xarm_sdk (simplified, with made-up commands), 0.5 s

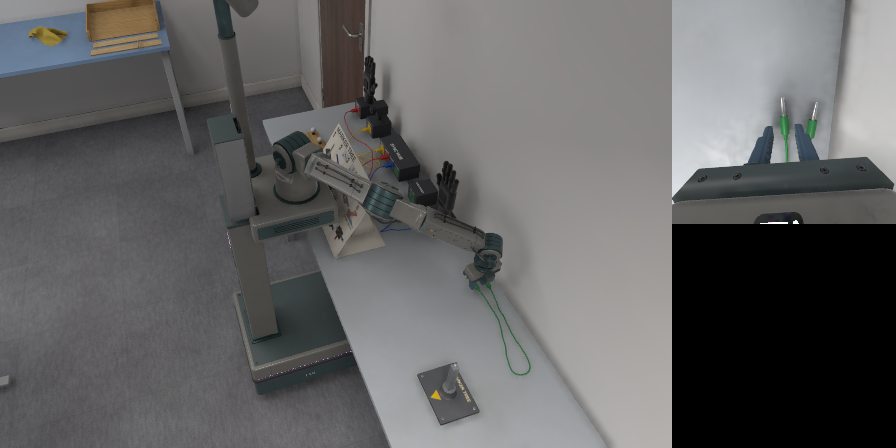R 539 -477 31, 7 14 -99, 99 11 9, 30. Base. Camera -233 -1379 1465, 21 66 -72, 95 -32 -2
arm.set_servo_cartesian([538.7, -476.7, 31.1, 175.0, -7.5, 97.0])
arm.set_gripper_position(230)
base.move(0.0, 0.0, 0.0)

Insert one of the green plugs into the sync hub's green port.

arm.set_servo_cartesian([539.4, -474.6, 13.8, 175.0, -7.3, 97.0])
